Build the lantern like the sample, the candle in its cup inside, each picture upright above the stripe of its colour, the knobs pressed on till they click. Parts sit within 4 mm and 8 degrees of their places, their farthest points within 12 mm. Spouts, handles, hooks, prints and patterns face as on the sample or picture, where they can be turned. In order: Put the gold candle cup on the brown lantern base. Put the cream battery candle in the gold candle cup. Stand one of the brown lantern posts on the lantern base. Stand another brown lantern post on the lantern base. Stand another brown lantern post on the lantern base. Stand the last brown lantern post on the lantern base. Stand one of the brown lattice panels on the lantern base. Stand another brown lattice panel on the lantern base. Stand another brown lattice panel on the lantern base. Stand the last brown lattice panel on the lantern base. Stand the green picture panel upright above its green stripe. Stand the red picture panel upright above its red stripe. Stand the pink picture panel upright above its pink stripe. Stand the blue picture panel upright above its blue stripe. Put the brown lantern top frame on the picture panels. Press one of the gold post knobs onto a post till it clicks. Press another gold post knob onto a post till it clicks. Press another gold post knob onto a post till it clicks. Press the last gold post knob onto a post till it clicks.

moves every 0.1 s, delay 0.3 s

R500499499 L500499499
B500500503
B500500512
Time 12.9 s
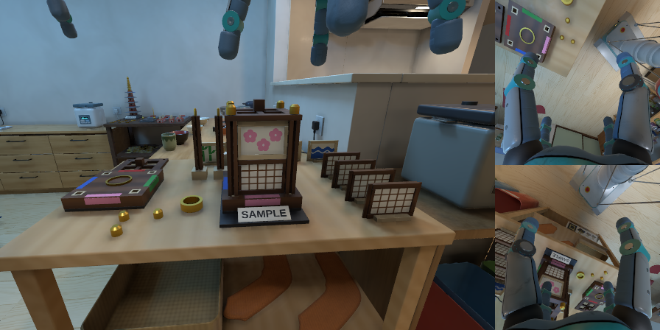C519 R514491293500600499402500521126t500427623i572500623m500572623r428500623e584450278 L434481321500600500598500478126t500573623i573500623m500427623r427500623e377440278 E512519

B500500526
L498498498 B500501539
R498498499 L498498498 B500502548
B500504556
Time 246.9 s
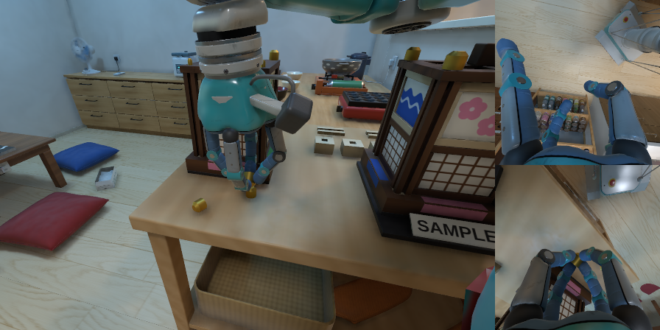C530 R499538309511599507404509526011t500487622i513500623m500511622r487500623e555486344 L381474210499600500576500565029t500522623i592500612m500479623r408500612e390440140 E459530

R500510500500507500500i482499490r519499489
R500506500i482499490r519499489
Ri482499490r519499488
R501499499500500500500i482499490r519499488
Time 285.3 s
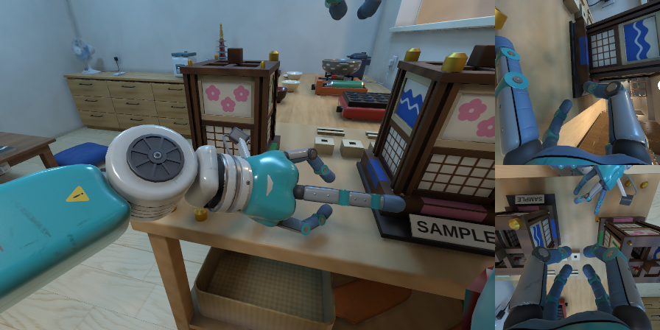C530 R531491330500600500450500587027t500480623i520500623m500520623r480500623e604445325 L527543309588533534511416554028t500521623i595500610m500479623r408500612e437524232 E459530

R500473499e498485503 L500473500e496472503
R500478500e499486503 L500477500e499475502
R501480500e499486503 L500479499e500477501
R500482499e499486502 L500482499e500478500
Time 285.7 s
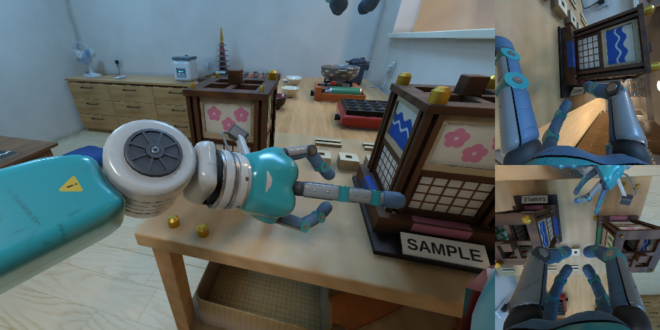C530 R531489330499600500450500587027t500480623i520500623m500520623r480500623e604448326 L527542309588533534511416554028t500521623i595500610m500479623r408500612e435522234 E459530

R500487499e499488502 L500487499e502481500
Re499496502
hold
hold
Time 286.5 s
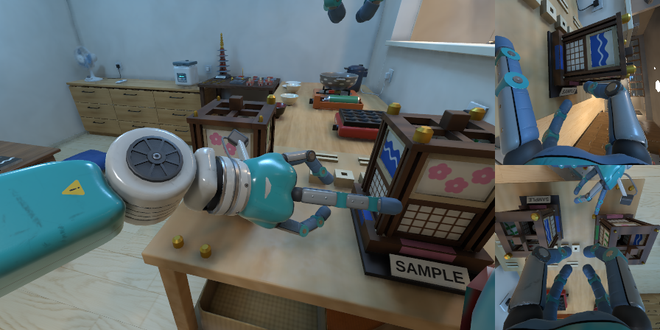C530 R531492330500600499450500587027t500480623i520500623m500520623r480500623e603452328 L526544309588533534511416554028t500521623i595500610m500479623r408500612e435519234 E459530

Rt500479500i522500500m500522500r478500500 L491498497504501504500
Rt500481500i520500500m500520500r480500500 L484498494508502506500
R500500499501499500500 L478497492511503508500
R499503498501497500500 L474497491514503510500
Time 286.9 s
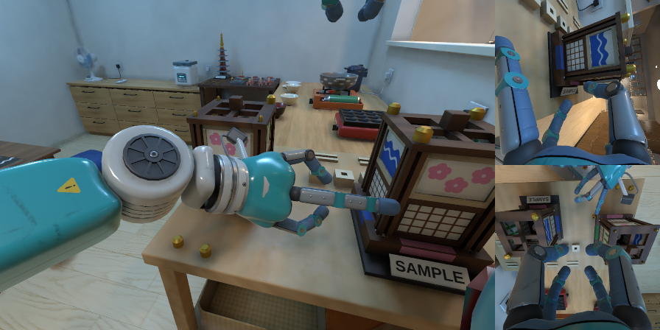C530 R531491330499600499450500587043t500471623i527500623m500527624r473500623e603452328 L525544308588534534513416552028t500521623i595500610m500479623r408500612e434519234 E459530

R497508496500495500500 L472497491515504511500
R494515494501491500500 L471497491515504511500
R492522493502486500500 L471497490515504511500
R491527492502483500500 L471498490515504511500
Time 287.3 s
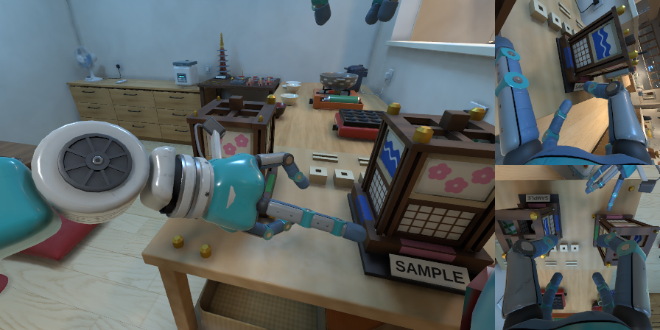C530 R531493330499600500448499585074t500456623i544500623m500543624r456500623e603452328 L515544305584539538526410536028t500521623i595500610m500479623r408500612e424516232 E459530

R489529491502482501500 L471498490515504511500
R489530491502482501500 L471499490515504511500
R489531491502482500500 L471500490515504511500
R490530491502481500500 L472501490515504511500
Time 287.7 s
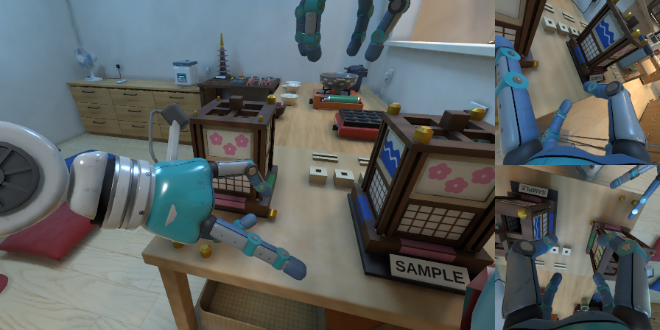C530 R527503327499600503431497572075t500456623i544500623m500544623r456500623e600456331 L502543301579544542543410513028t500521623i595500610m500479623r408500612e412512227 E459530

R490530492502481501500 L472502490514503511500
R491531493503482501500 L471503490514503511500
R491531494503483500500 L471503490515504511500
R491531496502485500500 L472503490515504511500
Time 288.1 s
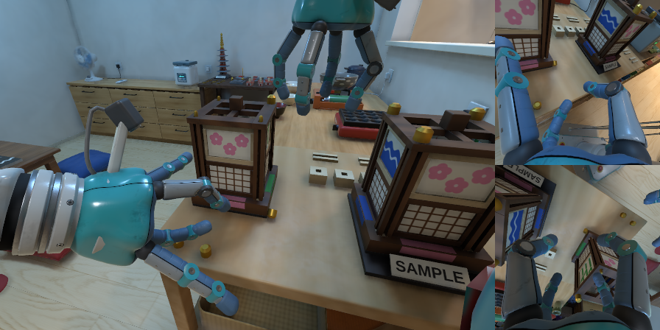C530 R522517323497600505413495550075t500456623i544500623m500544623r456500623e595465335 L489544297574547549557419490028t500521623i595500610m500479623r408500612e402509220 E459530

R492534497501488501500 L472503491515504511500e484490482
R492538499501493501500 L472503490515504511500e484488482
R493541502 L471503490515504511500e485488482
R493542504 L471503490515504511500e486488482
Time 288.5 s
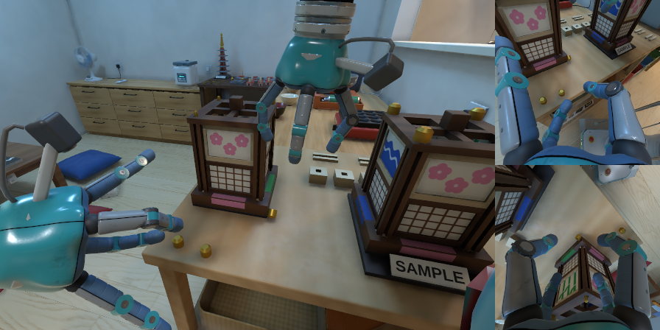C530 R518532322495600508404493527075t500456623i544500623m500544623r456500623e591475338 L476546293569547555569434470028t500521623i595500610m500479623r408500612e394506211 E459530

R494541505 L471502491515503511500e487486484
R496537505 L472503490515503511500
R497530505 L472503490515504511500
R498521503 L471503490515504512500
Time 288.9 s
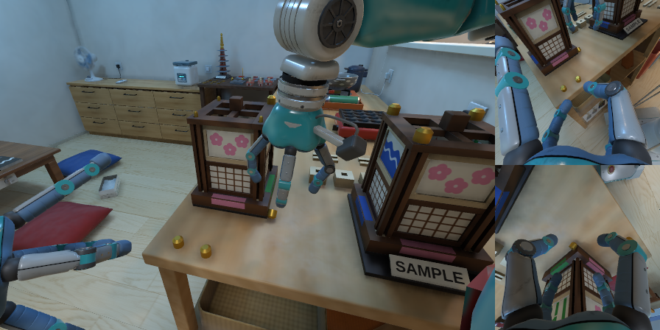C530 R514551323494600508403493524075t500456623i544500623m500544623r456500623e587487338 L463548289564545562576455453028t500521623i595500610m500479623r408500612e387501203 E459530

R499512502 L471503491514503511500
R500504500 L474503491513503510500
L479502493512503509500
L486501495508502506500
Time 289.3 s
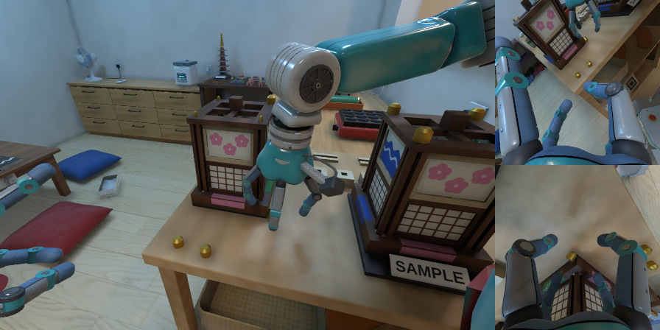C530 R513563325494600508403493524075t500456623i544500623m500544623r456500623e586495336 L451550285560540569579481442028t500521623i595500610m500479623r408500612e382493197 E459530

L491500496504501503500
R501499500
L499499500
L500499500500500500500
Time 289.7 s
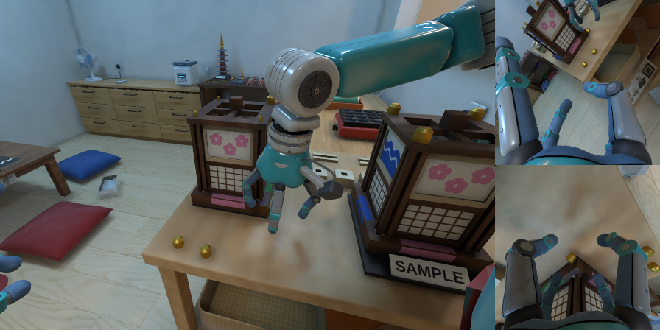C530 R513564325494600508403492524075t500456623i544500623m500544623r456500623e586496336 L442551282559536572578499438028t500521623i595500610m500479623r408500612e380490193 E459530

hold
R500499500
R500501500
R499503501
R499504501
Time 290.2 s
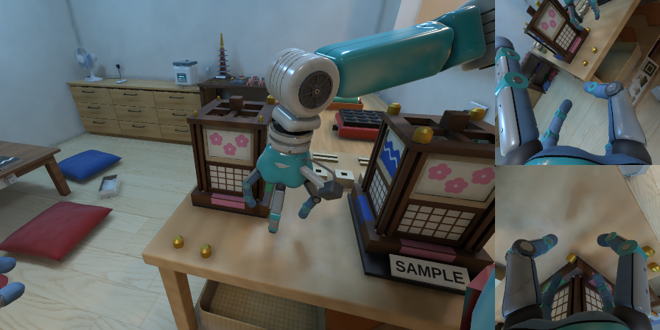C530 R513564325494600508403492524075t500456623i544500623m500544623r456500623e586496336 L441551282559536573578500437028t500521623i595500610m500479623r408500612e380489193 E459530

R499504501
R499504501
R499504502
R499504502
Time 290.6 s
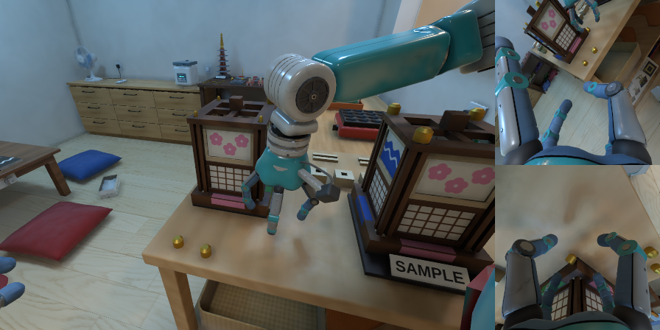C530 R512566325494600508403492524075t500456623i544500623m500544623r456500623e585497336 L441551282559536573578500437028t500521623i595500610m500479623r408500612e380489193 E459530

R499504501
R500504501
R500504501
R500504500
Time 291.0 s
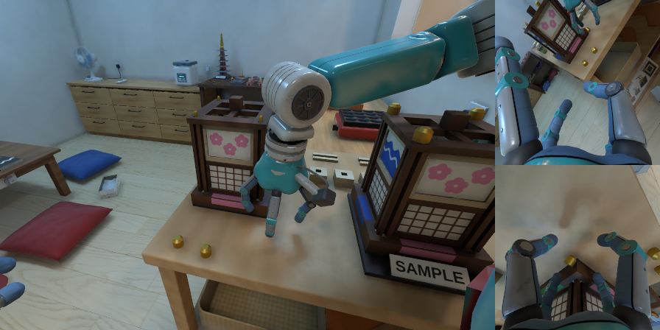C530 R512568326494600508403492524075t500456623i544500623m500544623r456500623e585498336 L441551282559536573578500437028t500521623i595500610m500479623r408500612e380489193 E459530

R500504500
R500504500
R500504500
R500504500
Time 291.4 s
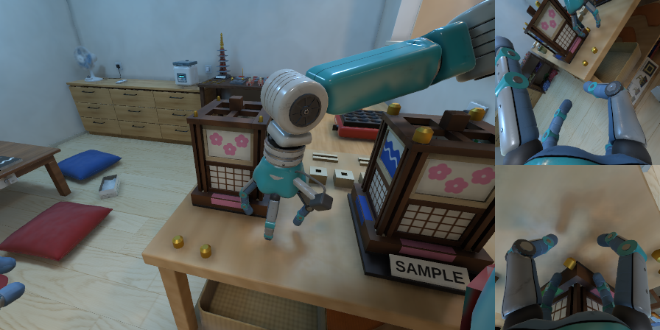C530 R511570327494600508403492524075t500456623i544500623m500544623r456500623e584499335 L441551282559536573578500437028t500521623i595500610m500479623r408500612e380489193 E459530

R500502500
R500500500
Rt500501500i499500500m500499500r501500500
Rt500509500i491500500m500491500r509500500
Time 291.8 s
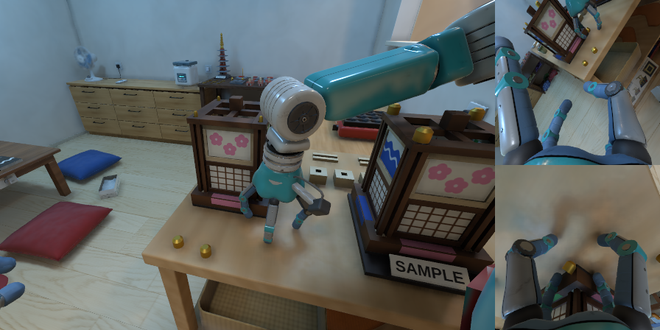C530 R511573327494600508403492524075t500456623i544500623m500544623r456500623e584500335 L441551282559536573578500437028t500521623i595500610m500479623r408500612e380489193 E459530

Rt500512500i488500500m500488500r512500500
Rt500512500i488500500m500488500r512500500
Rt500512500i488500500m500487500r512500500
Rt500503499i496500499m500495499r504500499
Rt500508498i489500497m500488497r511500497
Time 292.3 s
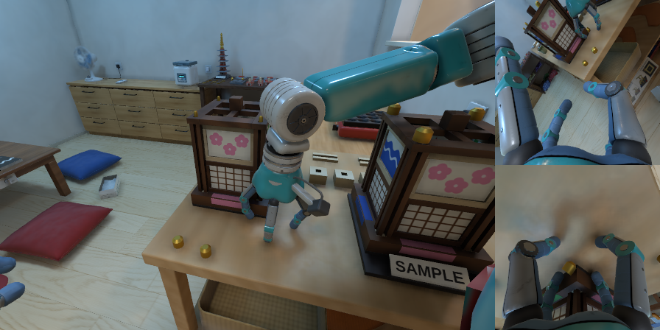C530 R511573327494600508403492524063t500462623i539500623m500538624r461500623e584501335 L441551282559536573578500437028t500521623i595500610m500479623r408500612e380489193 E459530

Rt500513495i482500493m500482493r518500493
Rt500515495i480500492m500480492r521500492
Rt500499502i502500502m500503502r498500502
Ri508500505m500508505r491500505
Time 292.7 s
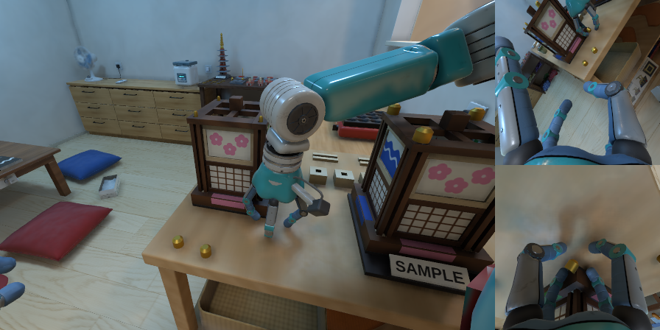C530 R511573327494600508403492524043t500471623i529500623m500528623r471500622e584501335 L441551282559536573578500437028t500521623i595500610m500479623r408500612e380489193 E459530

Rt500497504
Rt500503501r495500502
Rt500505500
Rt500506500
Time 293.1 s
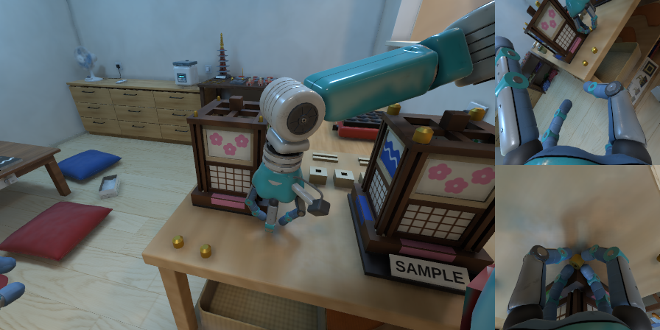C530 R511573327494600508403492524028t500478622i520500621m500519621r480500621e584501335 L441551282559536573578500437028t500521623i595500610m500479623r408500612e380489193 E459530

Rt500505500
Rt500505500
Rt500505500
Rt500505500
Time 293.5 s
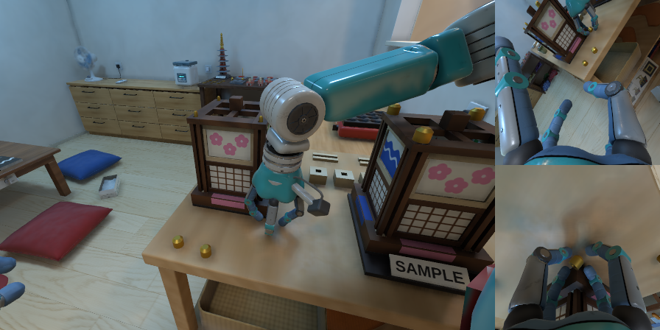C530 R511573327494600508403492524028t500482623i524500623m500523623r475500623e584501335 L441551282559536573578500437028t500521623i595500610m500479623r408500612e380489193 E459530

Rt500505500
Rt500505500
Rt500505500
Rt500501499i498500499m500498499r501500499
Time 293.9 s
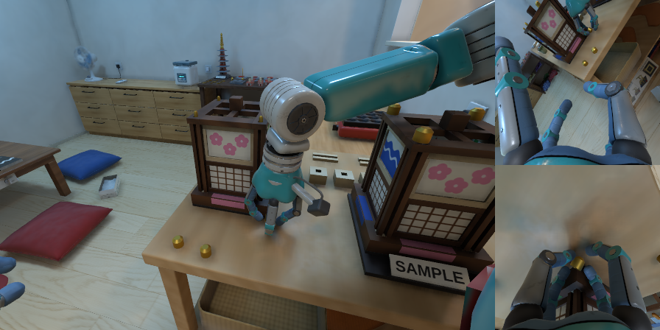C530 R511573327494600508403492524022t500488623i524500623m500523623r475500623e584501335 L441551282559536573578500437028t500521623i595500610m500479623r408500612e380489193 E459530

Rt500505496i491500497m500490496r509500497
Rt500510493i483500493m500483493r516500494
Rt500512492i481500491m500481491r519500492
Rt500509495i490500495m500487494r510500496
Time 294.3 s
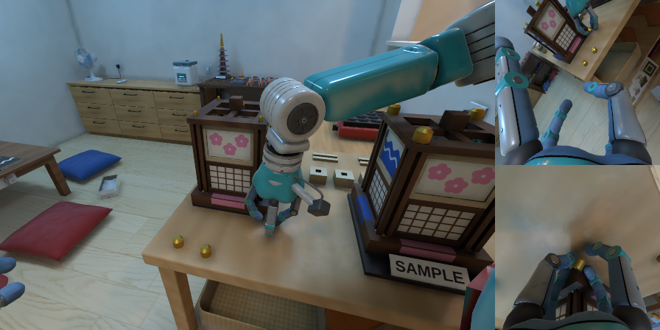C530 R511573327494600508403492524018t500492624i524500623m500523623r475500623e584501335 L441551282559536573578500437028t500521623i595500610m500479623r408500612e380489193 E459530

Rt500507497i498500500m500489496r504500499
Rt500506497i500500501
hold
Rt500507496i499500500m500489495r504500498
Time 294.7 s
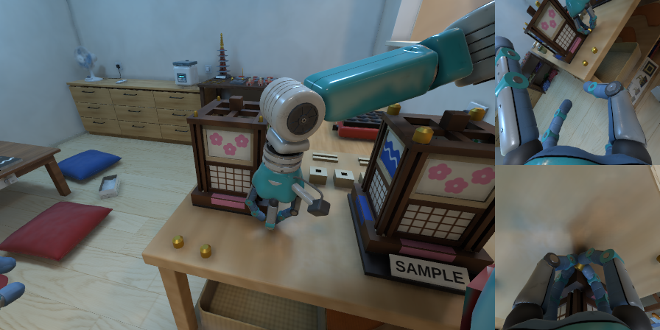C530 R511573327494600508403492524010t500494621i510500618m500518621r485500620e584501335 L441551282559536573578500437028t500521623i595500610m500479623r408500612e380489193 E459530

hold
R502498498
R503496496
R503494492499501500500
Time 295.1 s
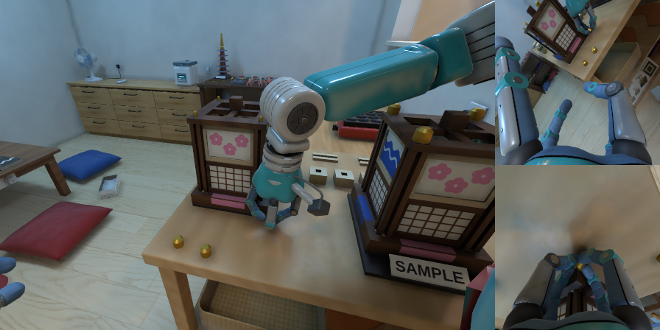C530 R511573327494599508403492524011t500494622i510500619m500518622r485500620e584501335 L441551282559536573578500437028t500521623i595500610m500479623r408500612e380489193 E459530

R503492488497503501500
R501492484496505502500
R499493483495505502500
R496494484493507502500
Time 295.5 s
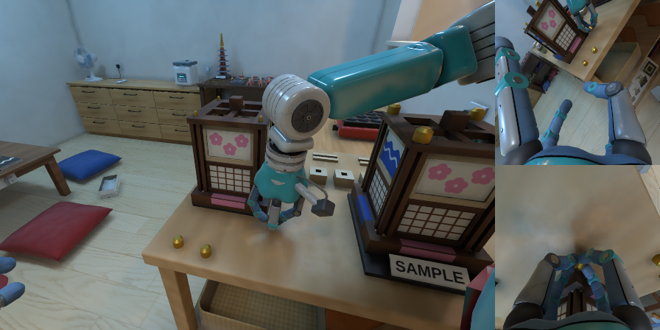C530 R512571325494600507404492525010t500494622i510500619m500518622r485500620e585500335 L441551282559536573578500437028t500521623i595500610m500479623r408500612e380489193 E459530

R494496487492509503500
R493498488491510505500t500506496m501489494
R491498489490511505500m501489494
R489498488489512505500m502489494
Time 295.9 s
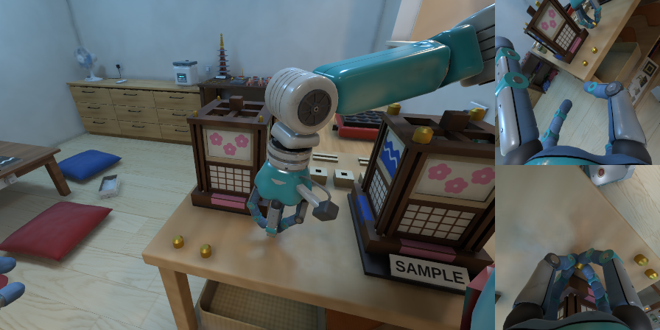C530 R511569318491600499407492535010t500494622i510500619m500518622r485500620e586501334 L441551282559536573578500437028t500521623i595500610m500479623r408500612e380489193 E459530

R488498488488513506500m502489495
R488498488489513506500m502490495
R488498488489512505500m502490496
R489499488489511505500m502490496
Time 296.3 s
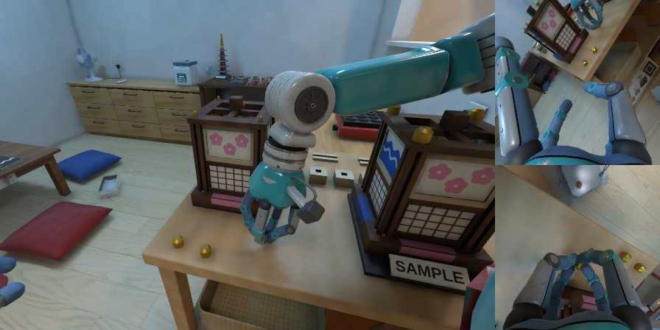C530 R506568312482597485415492552010t500494622i510500618m500518621r484500620e587503333 L441551282559536573578500437028t500521623i595500610m500479623r408500612e380489193 E459530

R490499490491510505500m502490496r505499498e502505497
R493498492493508503500t501506497m502489495r505499497e501503498
R496498494495505502500t501506497m502489495r505499497
R499500495t501506497m502489495r505499497
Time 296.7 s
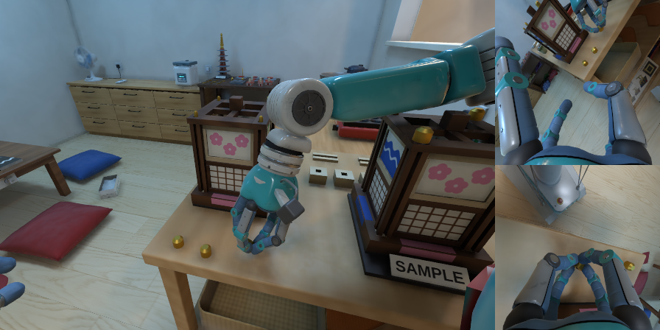C530 R501568307471592473426497567010t500494621i510500618m500518622r484500620e588507331 L441551282559536573578500437028t500521623i595500610m500479623r408500612e380489193 E459530

Rm502489495r505499497
R502501494499500500500m502489495r505499497 L502498499
R501498499500500500500m502489495r505499497
Rt501506496m503489495r505499498
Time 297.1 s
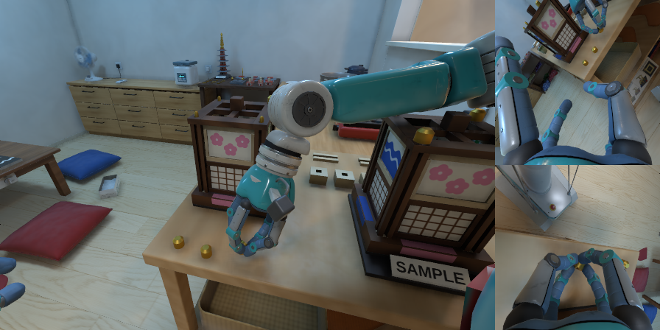C530 R499567307467590471431498572010t500494622i510500619m500518622r484500620e589507330 L442551282559536573578500437028t500521623i595500610m500479623r408500612e380489193 E459530

Rt501506496m503489495r505499498
Rm503489495r505499498 L500498500
Rt501506497m503489495r505499498
Rt501506497m503489495r505499498
